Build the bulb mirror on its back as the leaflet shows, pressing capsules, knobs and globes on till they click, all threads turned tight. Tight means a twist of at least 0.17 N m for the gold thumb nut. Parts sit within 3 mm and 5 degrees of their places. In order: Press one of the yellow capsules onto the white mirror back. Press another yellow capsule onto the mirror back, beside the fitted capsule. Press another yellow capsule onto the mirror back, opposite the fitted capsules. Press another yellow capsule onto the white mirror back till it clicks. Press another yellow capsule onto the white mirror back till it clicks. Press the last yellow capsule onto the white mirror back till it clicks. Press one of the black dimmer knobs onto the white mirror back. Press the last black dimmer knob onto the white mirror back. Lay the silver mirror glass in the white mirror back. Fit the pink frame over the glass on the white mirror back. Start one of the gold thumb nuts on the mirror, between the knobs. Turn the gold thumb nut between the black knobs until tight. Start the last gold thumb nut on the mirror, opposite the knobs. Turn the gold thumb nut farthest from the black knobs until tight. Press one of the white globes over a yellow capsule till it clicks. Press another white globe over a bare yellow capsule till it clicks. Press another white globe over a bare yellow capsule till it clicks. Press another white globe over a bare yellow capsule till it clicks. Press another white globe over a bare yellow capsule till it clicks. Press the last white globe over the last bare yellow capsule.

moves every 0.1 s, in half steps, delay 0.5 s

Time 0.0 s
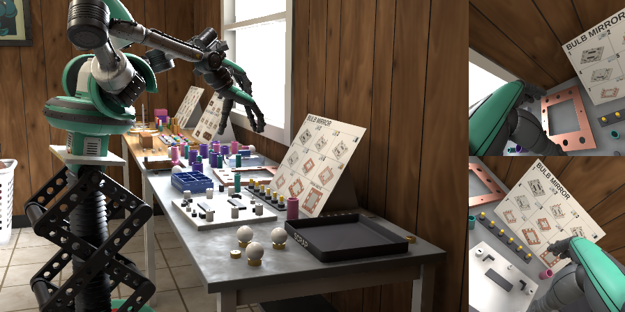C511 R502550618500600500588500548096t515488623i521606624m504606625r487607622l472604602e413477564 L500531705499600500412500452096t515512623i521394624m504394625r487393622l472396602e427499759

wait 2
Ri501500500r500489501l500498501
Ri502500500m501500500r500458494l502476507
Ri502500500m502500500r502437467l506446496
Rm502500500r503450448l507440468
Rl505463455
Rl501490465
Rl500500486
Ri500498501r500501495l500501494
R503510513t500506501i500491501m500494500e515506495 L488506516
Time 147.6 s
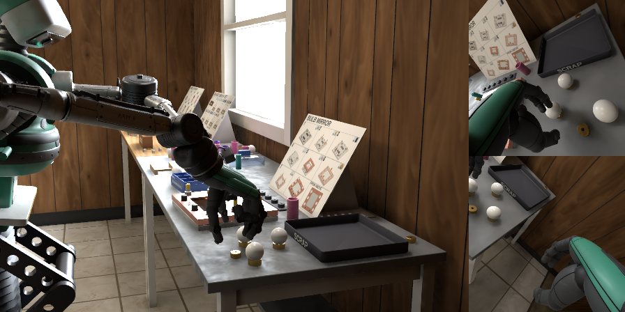C511 R498576470500600500589500545043t515518624i524576626m506576625r490540566l479539560e414506407 L499593543501600501420501439037t515479625i523427625m506427625r490459566l478461560e435523598

hold
hold
hold
hold
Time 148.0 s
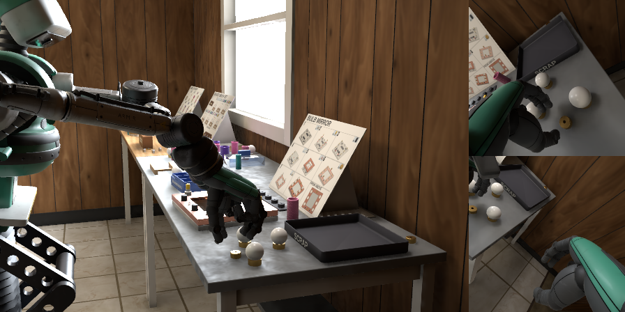C511 R498576470500600500589500545043t515518624i524576626m506576625r490540566l479539560e414505407 L499600538500600500411500455038t515479625i523427625m506427625r490459566l478461560e435526598

L505524495t500498500m500501500
L509548490t501491499i500503500m500504499r500500499l500500499
L504554491t500498500i500502500m500503500r500501500l501500500e494548482
L501544496t500494499i500503500m500503499e491550494
L500526500t499503500i500501500m500500501e494530499
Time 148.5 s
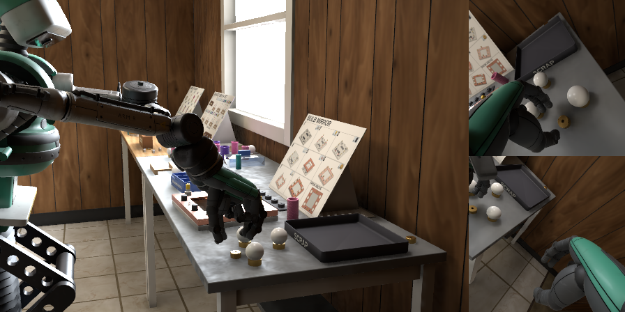C511 R498576470500600500589500545043t515518624i524576626m506576625r490540566l479539560e414505407 L499600538500600500411500455038t515479625i523427625m506427625r490459566l478461560e435526598

Lm500499500e498510500
L500502502
Lt500503500
Lt500499500i500502500m500502500
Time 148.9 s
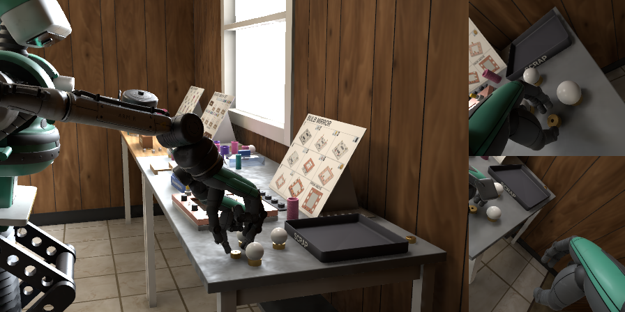C511 R498576470500600500589500545043t515518624i524576626m506576625r490540566l479539560e414505407 L500610536500600500411500455030t515474624i523429625m506430625r490460566l479461559e434535595

L498498500t500497500i500504500m500504500
L498496500
Lt500497500i500505500m500504500
Lt500497500i500504500m500504500
Li500505500m500504500
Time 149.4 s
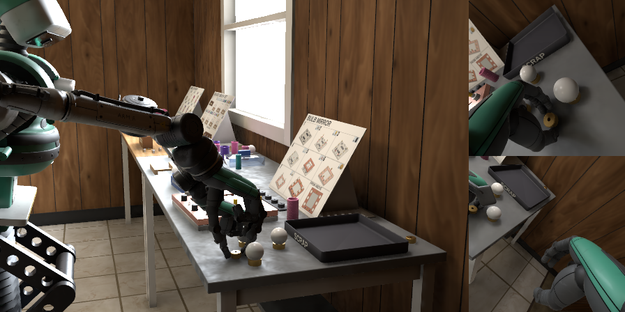C511 R498576470500600500589500545043t515518624i524576626m506576625r490540566l479539560e414505407 L500611537500600500411500455031t515476624i523430625m506430625r490460566l479461560e434536595

L500496500t500497500i500505500m500504500
Lt500502500i500499500m500505500
Lt500499500i500501500m500501500
Lt501491498i499505499m500502499r500499499l500500499
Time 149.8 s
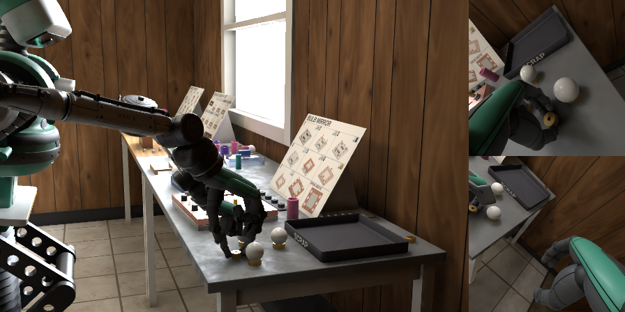C511 R498576470500600500589500545043t515518624i524576626m506576625r490540566l479539560e414505407 L500611536500600500411500455023t515472624i523435625m506435625r490460566l479461560e434536595

Lt501484496i499508498m500504498r500500497l500500497
Lt501486497
Lt501487496i499508497m500505497r500500497l501500497
Lm499506497r500500497
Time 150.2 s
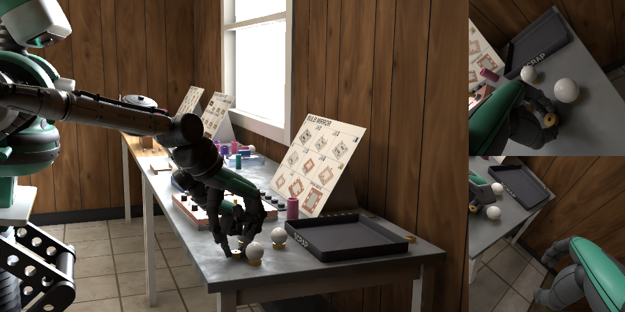C511 R498576470500600500589500545043t515518624i524576626m506576625r490540566l479539560e414505407 L500610536500600500411500455021t515474624i524437626m506439626r490460566l479461560e434536595

Lt501487496r500500497l501499498
Lt501486496r500500497l500500498
Lr500500497l500500498
Ll500500498
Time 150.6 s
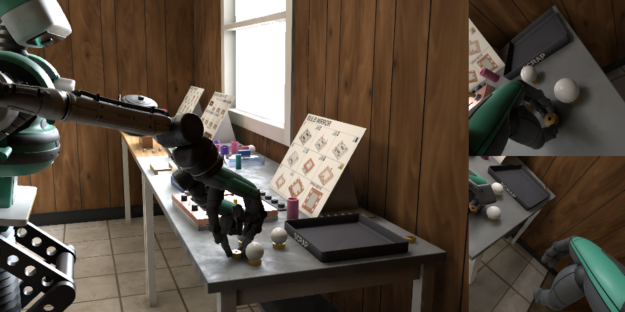C511 R498576470500600500589500545043t515518624i524576626m506576625r490540566l479539560e414505407 L500610536500600500411500455017t515470624i524438626m506438625r490460563l479461557e434536595

L500498500t501485496i499508498r500499498l500499498
L500488500
L499472504500498500500t501484495i498509497m500506497r500499499l500499499
L492448515500488500500m500507497r499499499l500499499
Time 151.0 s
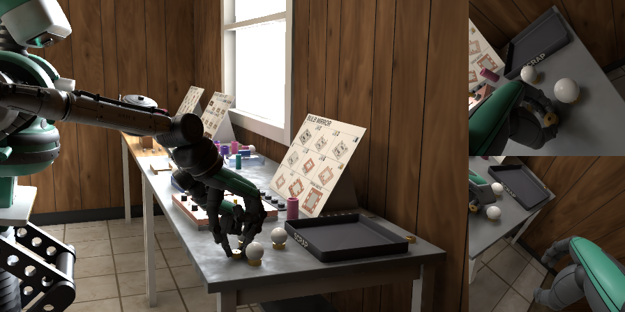C511 R498576470500600500589500545043t515518624i524576626m506576625r490540566l479539560e414505407 L500610536500600500411500455017t515470624i524438625m506439625r490460560l479460554e434536595

L487428528500476500500
L479420546500468502500t502483495i498510497r500499499l500499499e498464534
L473424563500462502500t502482494m500508497r500499499e494462544
L465442580500460500500r500498499e487472555
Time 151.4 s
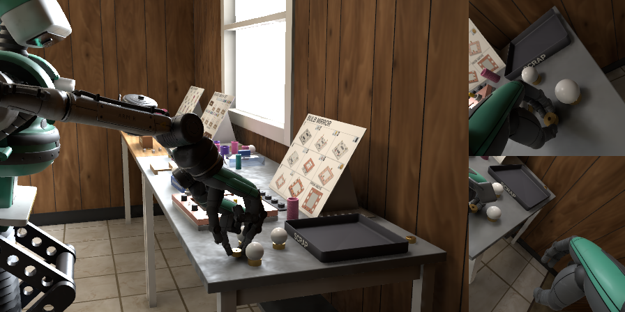C511 R498576470500600500589500545043t515518624i524576626m506576625r490540566l479539560e414505407 L500608537500600500411500454016t515470624i524438626m506439625r491459558l479459552e434535596

L460464591502462500500e481486563
L458482599501464502500e474494568
L458494601500466502500e468498568
L456498601500466502500e462500567
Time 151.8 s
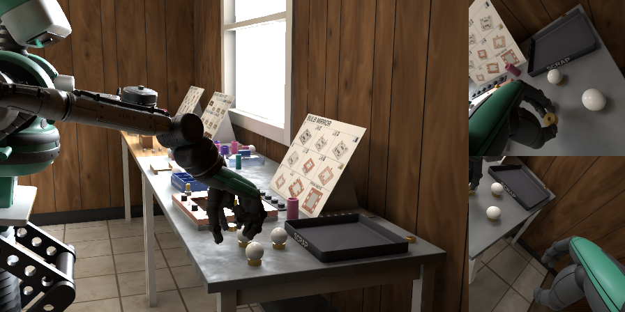C511 R498576470500600500589500545043t515518624i524576626m506576625r490540566l479539560e414505407 L496592546500600499423500436016t515470624i523438626m506439624r490458556l478458551e433528603

L456502601501466502500e460502565
L456500601501466502500e457502562
L456502601500466502500e451500562
L458500601500466500500e448498558
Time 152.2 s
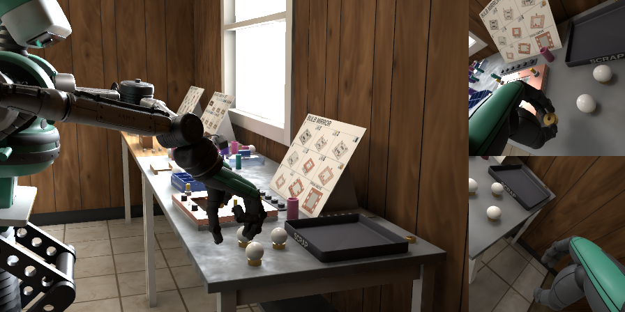C511 R498576470500600500589500545043t515518624i524576626m506576625r490540566l479539560e414505407 L487587566501600500443500418016t515469624i523438626m506439625r490457556l478458551e428526618

L456502603502466500500e444502555
L456502599501466502500e443498550
L459504595500468502500e444496545
L468510575500474502500
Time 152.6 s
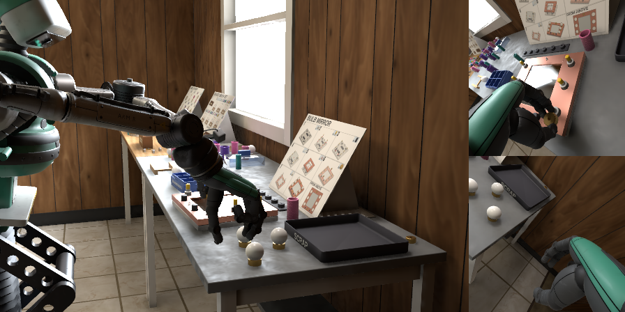C511 R498576470500600500589500545043t515518624i524576626m506576625r490540566l479539560e414505407 L478587587501600499464500407016t515469624i523438626m506439625r490457556l478458551e418526631

L478518550502482500500
L490514524502490500500
Lt501483495i498511496
L500500500
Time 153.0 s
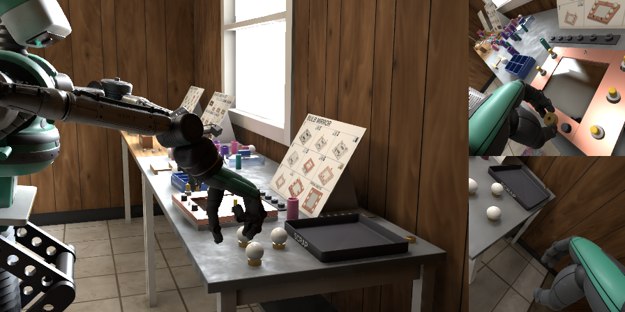C511 R498576470500600500589500545043t515518624i524576626m506576625r490540566l479539560e414505407 L469587609500600500488500401016t515469624i523438626m506439625r490457556l478458551e406525642

hold
L498502500
L499514496499500494500
L500528492500500490500
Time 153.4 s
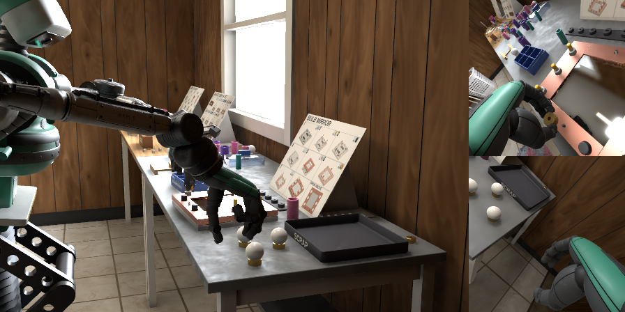C511 R498576470500600500589500545043t515518624i524576626m506576625r490540566l479539560e414505407 L466590615500600500497500400016t515469624i523438626m506439625r490457556l478458551e402526645

L499534494500500490500
L501532494500500492500
L499520498
L498510500
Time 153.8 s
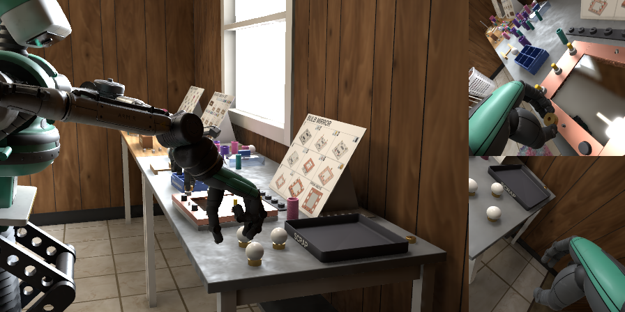C511 R498576470500600500589500545043t515518624i524576626m506576625r490540566l479539560e414505407 L466591615502600500497500400016t515470624i523439625m506439625r490457556l478458551e402527645

L498506501
L497504503
L497504503
L497504503
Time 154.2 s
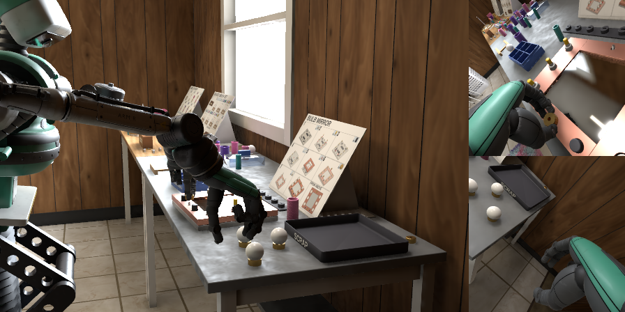C511 R498576470500600500589500545043t515518624i524576626m506576625r490540566l479539560e414505407 L466598614507600500497501400016t515470624i523439625m506439625r490457556l478458551e401530645

L500504502
L500504498
L500506498
L500506498
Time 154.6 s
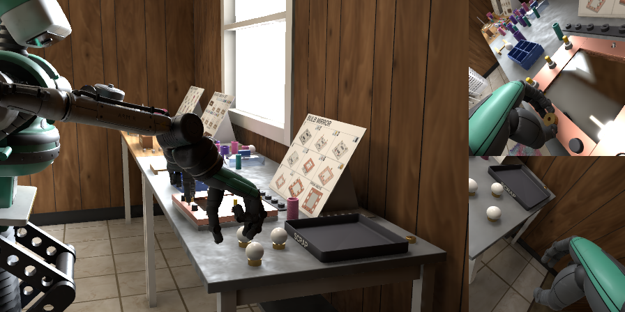C511 R498576470500600500589500545043t515518624i524576626m506576625r490540566l479539560e414505407 L465599615507600500497501400016t515470624i523439625m506439625r490457556l478458551e401531645

L500504500
hold
hold
L500500500500546508500e480482516
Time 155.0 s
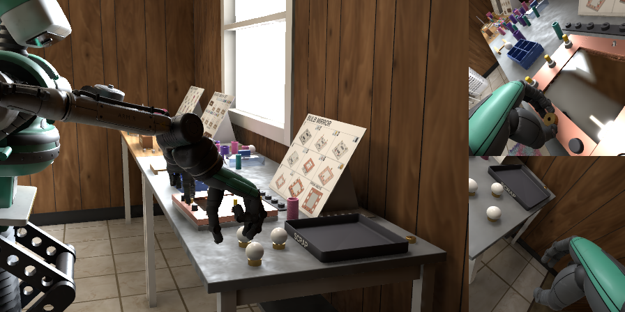C511 R498576470500600500589500545043t515518624i524576626m506576625r490540566l479539560e414505407 L465600615507600500497501400016t515470624i523439625m506439625r490457556l478458551e401531645

L501500502503592515500
L500500502504610511500
L498500501501610502500t500482494m501506498e416476536
L498500501500610498500
L498500500500610498500
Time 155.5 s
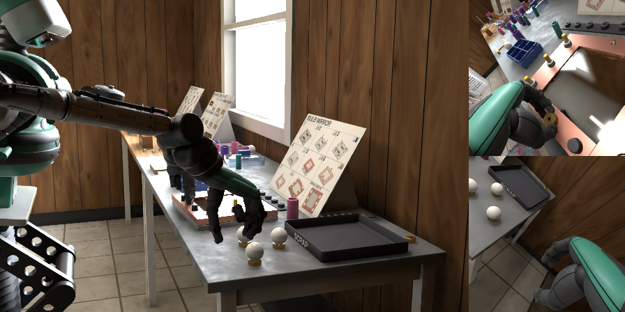C511 R498576470500600500589500545043t515518624i524576626m506576625r490540566l479539560e414505407 L465601615507600500494501400016t515470624i523439625m505439625r490457556l478458551e399530646

L498500500500602498500e430478517
L498502500500594500500
L498500501500584500500
L498500501498574500500
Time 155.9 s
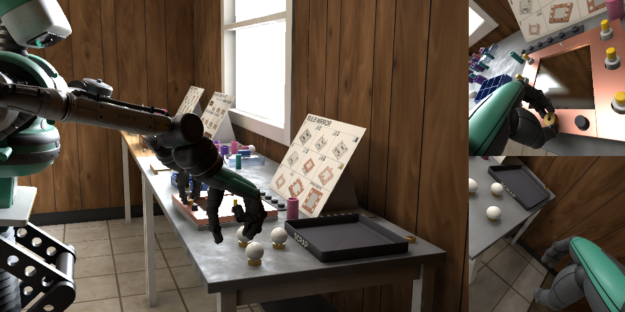C511 R498576470500600500589500545043t515518624i524576626m506576625r490540566l479539560e414505407 L465601615499600500424499435016t515470624i523439625m506439625r490457556l478458551e383525653

L498500501498566500500m499508496e498484501
L500500502500564500500
L500500502500564500500
L500500502498564500500
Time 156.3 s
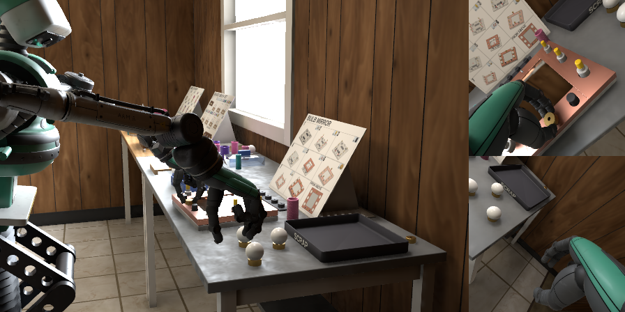C511 R498576470500600500589500545043t515518624i524576626m506576625r490540566l479539560e414505407 L465601614499600501400499502016t514470624i523439625m507438625r490457556l478458551e372521656

L500500502498564500500e530504495
L500500502500576500500
L500500500500596500500
L500500500500608500500
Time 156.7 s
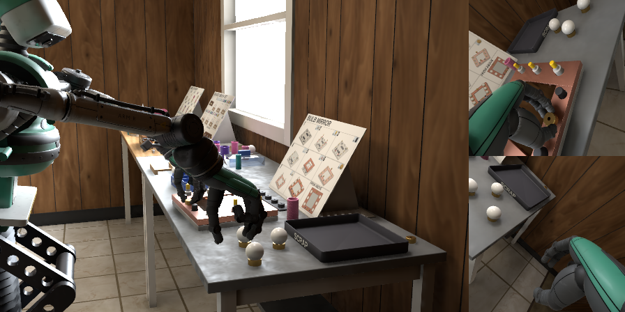C511 R498576470500600500589500545043t515518624i524576626m506576625r490540566l479539560e414505407 L465601615499600501413499549016t514470624i523438625m506439625r490457556l478458551e374519655

L500500500500612500500e590512466
L500500500500612500500
L500500500500612500500
L499500498500612500500e586504446
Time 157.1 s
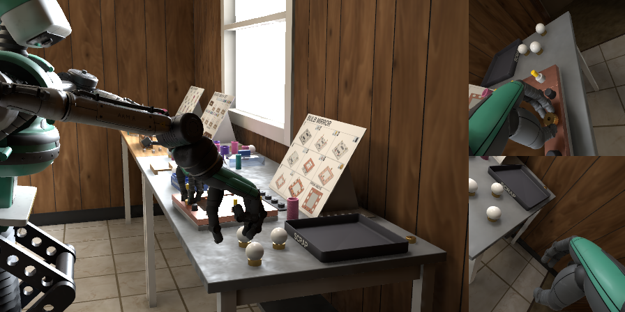C511 R498576470500600500589500545043t515518624i524576626m506576625r490540566l479539560e414505407 L465601615500600501450499587016t514469624i523438625m506438625r490457556l478458551e383521653

L499500498502612500500
L498500500504612501500
L498500500502612500500e556492454
L499500498501612502500
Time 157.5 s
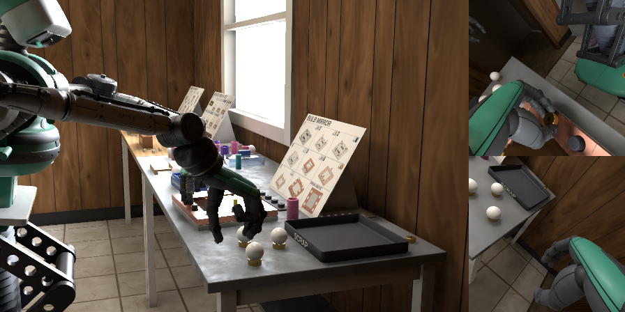C511 R498576470500600500589500545043t515518624i524576626m506576625r490540566l479539560e414505407 L465601615501600500529500596016t514469624i523438625m505438625r490457556l478458551e401525645

L499500498502610500500e529482472
L499500498502582500500
L498500500502540500500
hold
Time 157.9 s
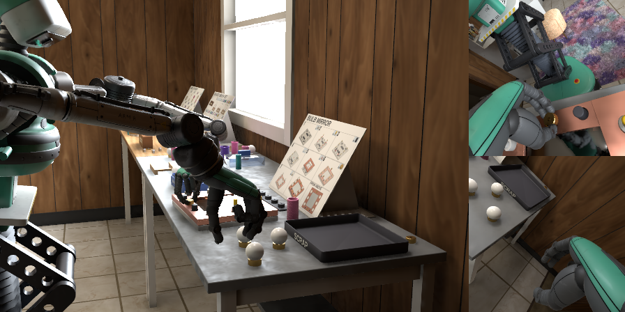C511 R498576470500600500589500545043t515518624i524576626m506576625r490540566l479539560e414505407 L465601615501600500590499544016t514470624i523439625m505439624r490457556l478458551e415523635

hold
Lt501487496i499507498m500504498
L498498500t500496499i500502499m500501499
L498496500t500501500i500499500m500499500
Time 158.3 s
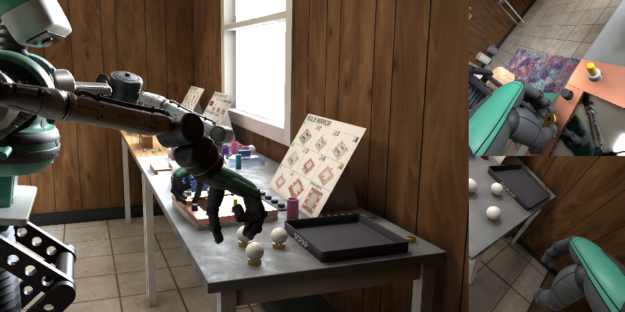C511 R498576470500600500589500545043t515518624i524576626m506576625r490540566l479539560e414505407 L465601615500600500598499479016t515470624i523439625m505439624r490457556l478458551e418521632

L500494500500492500500t500501500i500499500m500499500
L500496498500456500500t500501500i500498500m500498500
L500498498500416500500t500502500i500498500m500497500e489514512
L500498500498396500500t500504500i500494500m500494500r500501502l500501501
L500498502498392500500t500505500r500502504l500502504e465510535
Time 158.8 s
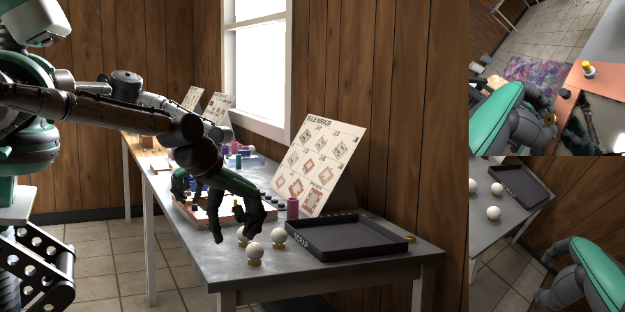C511 R498576470500600500589500545043t515518624i524576626m506576625r490540566l479539560e414505407 L465601615500600500597500477018t515472624i523438625m505439624r490457556l478458551e418521632

L500498502498392500500t500502500m501496501r500501503l501503504
L500498502498392500500r500501506l501501505
L500500502498392500500e430498552
L500500502498390500500m500499500r500501505l500500503
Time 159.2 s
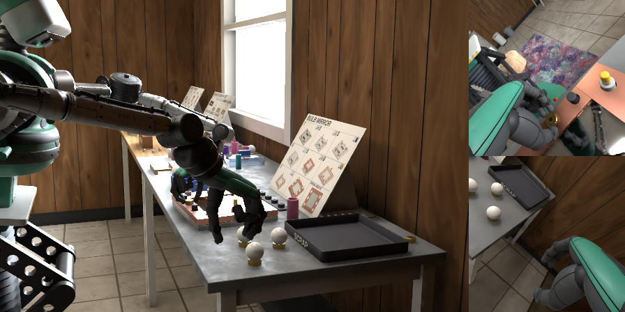C511 R498576470500600500589500545043t515518624i524576626m506576625r490540566l479539560e414505407 L465600614500600501596500528025t515475624i523435625m505435624r490457556l478458551e416523634

L500498500498390500500r500500502
L500498500498392500500r500500502l500500502e408488542
L500498502499392498500
L500498502499394498500
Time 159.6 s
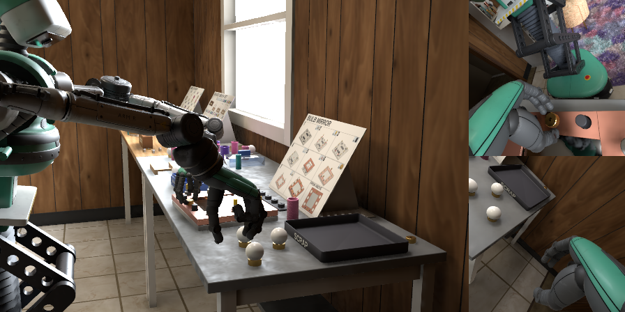C511 R498576470500600500589500545043t515518624i524576626m506576625r490540566l479539560e414505407 L465600615500600501547499588031t515477624i524431625m506431625r490459563l479460557e404524644

L498498500499408498500e434482518
L499498498499424498500
L500498498500432498500
L500500498500434500500
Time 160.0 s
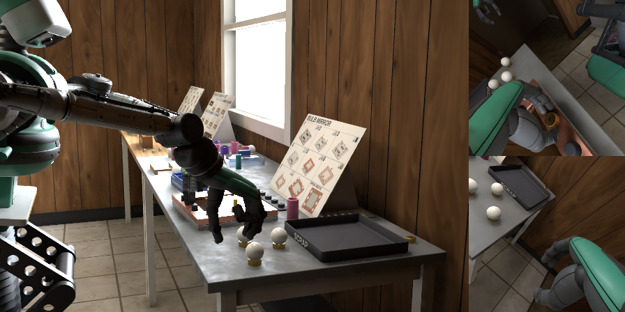C511 R498576470500600500589500545043t515518624i524576626m506576625r490540566l479539560e414505407 L465600615499600501469499595031t515477624i524431625m506430625r490459566l478461559e385522653

L499498498498436500500e477508503
L499498498498436500500
L500500502500432500500
L502500500500426500500
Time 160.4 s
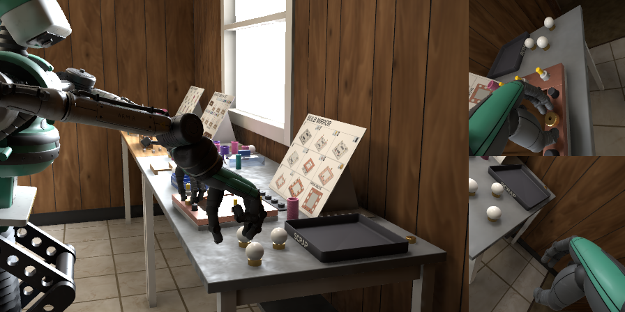C511 R498576470500600500589500545043t515518624i524576626m506576625r490540566l479539560e414505407 L465600615499600501420499560031t515477624i524431625m506430625r490459566l478460559e375518655

L502500500500418498500
L502500500502408499500
L500500500502398500500e571510486
L500500500500392502500
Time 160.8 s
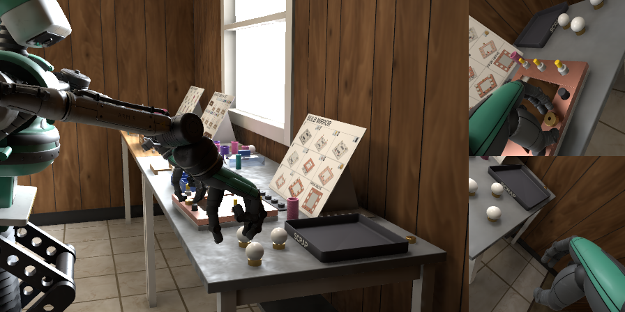C511 R498576470500600500589500545043t515518624i524576626m506576625r490540566l479539560e414505407 L465600615499600500401499516031t515477624i524431625m506430625r490459566l478460559e372520656

L502500500500390502500
L500502500501392502500e593520460
L498502500501394502500
L499502498501428502500
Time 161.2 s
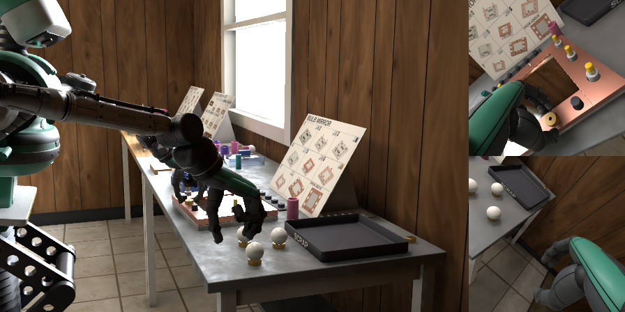C511 R498576470500600500589500545043t515518624i524576626m506576625r490540566l479539560e414505407 L465600615500600499413500451031t515477624i524431625m506430625r490459566l478460559e380523654

L497502497501470504500
hold
hold
L500502500t500499500i500501500m500501500
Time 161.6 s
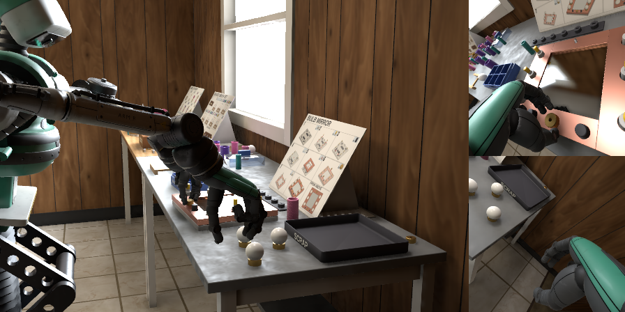C511 R498576470500600500589500545043t515518624i524576626m506576625r490540566l479539560e414505407 L466600615502600499474500404031t515477624i524431625m506430625r490459566l478460559e398527647

Lt500495500i500505500m500505500
hold
Lt500496500i500505500m500505500
Lt500496500i500505500m500505500
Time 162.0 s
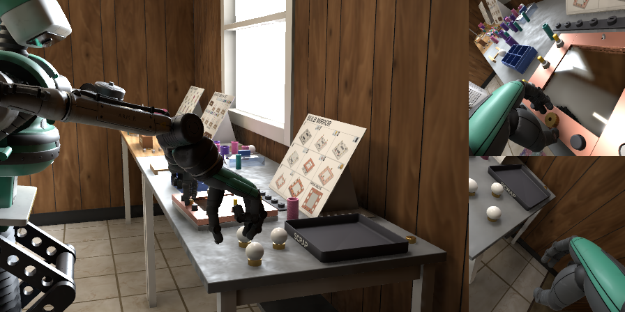C511 R498576470500600500589500545043t515518624i524576626m506576625r490540566l479539560e414505407 L465601615500600500487500401031t515477624i524431625m506430625r490459566l478460559e401529645

Lt500501500i500505500m500505500
L500500500500508500500i500501500m500505500
L500500500500524500500t500495499i500502499m500501499
L500500498500556500500t501486497i499505498m500504498r500500498l501500498e464482522
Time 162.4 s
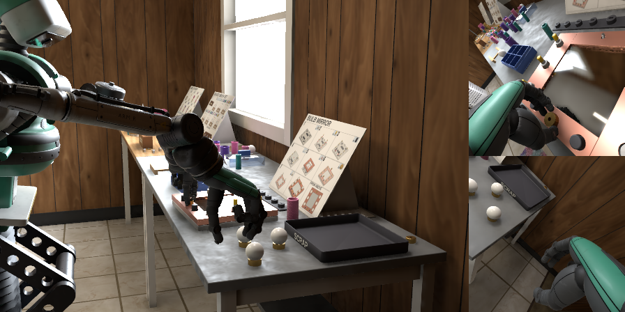C511 R498576470500600500589500545043t515518624i524576626m506576625r490540566l479539560e414505407 L465601615500600500486500401022t515473624i524436625m506435625r490459566l478460559e402529645

L500500498500588500500t501483496i499507498m500505497r500500497
L500498500500602500500t501485496l501500497
L500498500500606498500t502484495i499508497m500507497r500500497e412478535
L500498500499606498500t502483495i498509497m499508497r500500497l500500498
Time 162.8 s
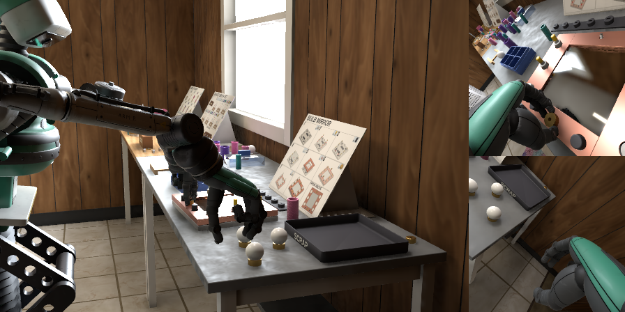C511 R498576470500600500589500545043t515518624i524576626m506576625r490540566l479539560e414505407 L465601615500600500474500404019t515473624i524438625m506438625r490459566l478460559e400528646

L500498500498604500500t502481494i498510497m499509496r500500497l500500498
L500498500498594500500r500500497l500500498e444486512
L500498500499582498500l500499498e470480505
L500498498499576498500r500499497l500499498
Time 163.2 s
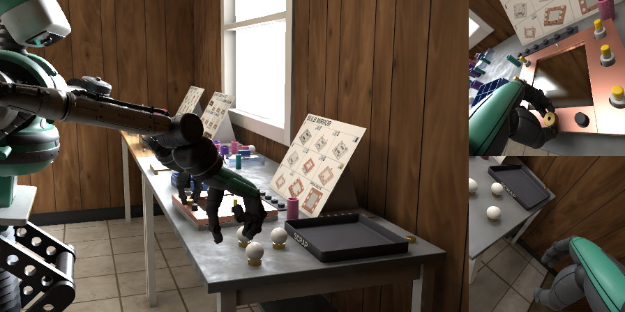C511 R498576470500600500589500545043t515518624i524576626m506576625r490540566l479539560e414505407 L465601615499600501420499439017t515471624i524438625m506438625r490460563l479460556e385524653

L500498498498568500500
L500498500500564500500
L500498500500562498500t501481494r499499499l500499499
L500498500500566500500
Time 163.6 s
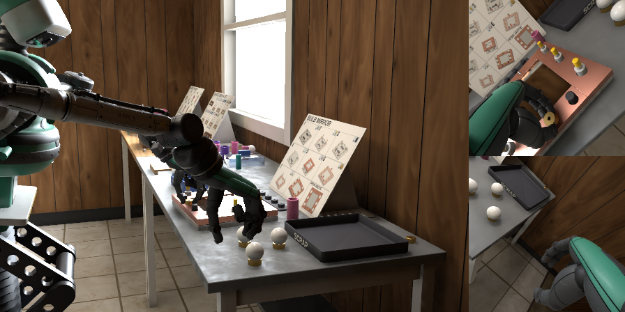C511 R498576470500600500589500545043t515518624i524576626m506576625r490540566l479539560e414505407 L465601615499600501400499505017t515470624i524438625m506438625r490460559l479460554e373520656

L500498500500572500500
L500498500498576500500m500508497r500499499
L500498498498586500500
L500498498500598500500
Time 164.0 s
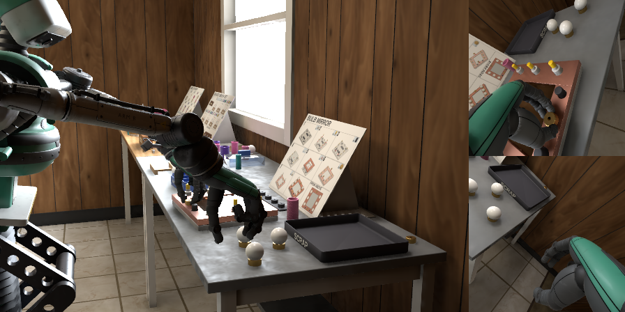C511 R498576470500600500589500545043t515518624i524576626m506576625r490540566l479539560e414505407 L465601615499600501414499551017t515470624i524438625m506439625r490459557l478459552e374518655

L500498498500606500500
L499498498500608500500e589512461
L499498498500608500500
L498498500502608500500
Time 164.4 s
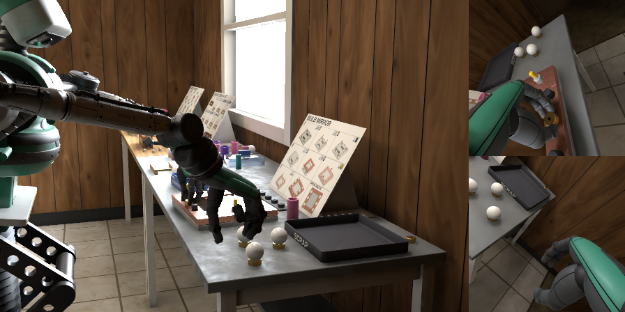C511 R498576470500600500589500545043t515518624i524576626m506576625r490540566l479539560e414505407 L465601615499600500455500589017t515470624i524438626m506439625r490458556l478458551e382522654

L498498500502608500500e576500448
L498498500502606500500
L498498500504606501500e556490454
L498500500504608501500
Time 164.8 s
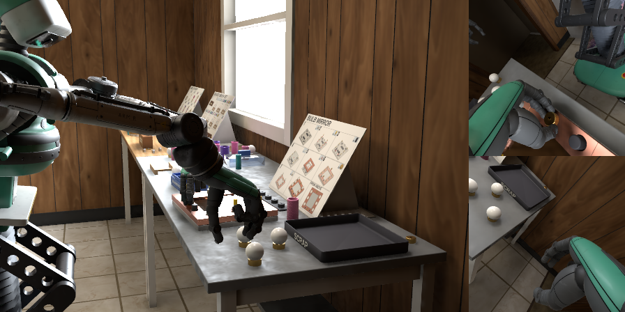C511 R498576470500600500589500545043t515518624i524576626m506576625r490540566l479539560e414505407 L466601615500600499531501595017t515470624i524438626m506439625r490457556l478458551e400525646

L498500500504608499500e532484468
L498498501504602499500
L500498502504568501500
L500500502502528500500
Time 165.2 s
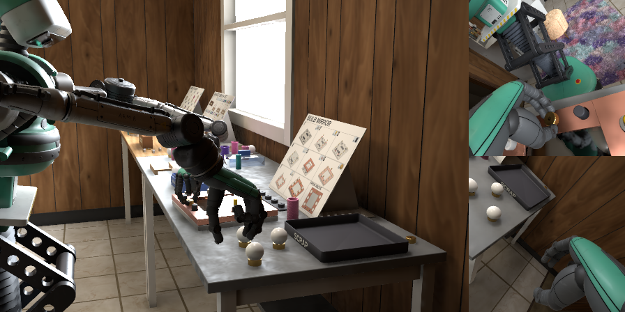C511 R498576470500600500589500545043t515518624i524576626m506576625r490540566l479539560e414505407 L465601614500600499589500545017t515470624i524438626m506439625r490457556l478458551e413525636

L500498502502506500500
Lt499487496i499508497m501504498r500499499l500500499
hold
hold
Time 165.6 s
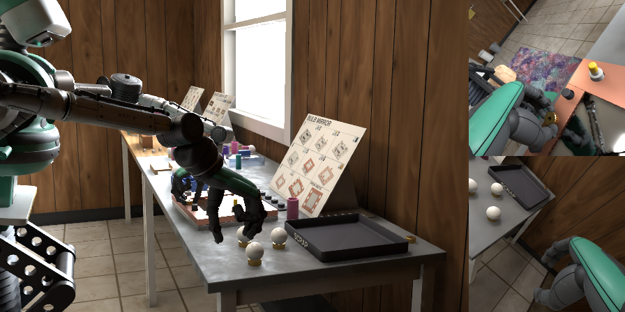C511 R498576470500600500589500545043t515518624i524576626m506576625r490540566l479539560e414505407 L465601614500600499598500480017t515470624i524438626m506439625r490457556l478458551e418523632

hold
hold
hold
hold
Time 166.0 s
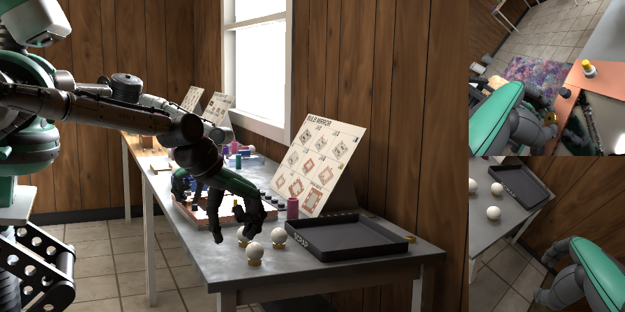C511 R498576470500600500589500545043t515518624i524576626m506576625r490540566l479539560e414505407 L465601615499600500597501477017t514471624i524438625m507438625r490457556l478458551e418522632

Lt501493498i499504499m500503499
L498496501t500499500i500501500m500501500
Lt500501500i500499500m500499500
Lt500501500i500498500m500498500
